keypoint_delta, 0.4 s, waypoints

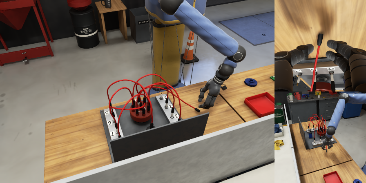R 364 917 894, -34 94 -1, 5 1 -100, 30, tips 0 -27 177, 15 25 178, -15 26 178. Base. Camera 1003, -3 67 74, 100 4 0

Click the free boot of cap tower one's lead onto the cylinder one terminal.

R497508500500500499501499499t500500500i500500500m500500499 B500500500
